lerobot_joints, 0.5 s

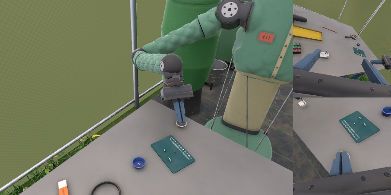R joints 33 54 -29 125 -117 67 8, 729 -239 33, 55 48 -68, 66 -75 0, 4. L joints 55 62 -49 128 56 -40 -138, 745 182 184, 71 -62 -32, -58 -78 24, 110. Torso joints 550. Camera 1292 -78 563, -70 -38 -60, -48 88 0
{"right_j1.pos": 33.4, "right_j2.pos": 53.9, "right_j3.pos": -29.2, "right_j4.pos": 124.7, "right_j5.pos": -117.4, "right_j6.pos": 67.1, "right_j7.pos": 8.3, "right_grip.pos": 3, "left_j1.pos": 55.4, "left_j2.pos": 61.5, "left_j3.pos": -48.5, "left_j4.pos": 128.0, "left_j5.pos": 55.8, "left_j6.pos": -40.4, "left_j7.pos": -137.8, "left_grip.pos": 100, "t1.pos": 549.9}

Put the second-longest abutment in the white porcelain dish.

{"right_j1.pos": 32.6, "right_j2.pos": 53.9, "right_j3.pos": -29.4, "right_j4.pos": 124.6, "right_j5.pos": -117.9, "right_j6.pos": 66.3, "right_j7.pos": 8.0, "right_grip.pos": 12, "left_j1.pos": 55.4, "left_j2.pos": 61.5, "left_j3.pos": -48.5, "left_j4.pos": 128.0, "left_j5.pos": 55.8, "left_j6.pos": -40.4, "left_j7.pos": -137.8, "left_grip.pos": 100, "t1.pos": 550.0}
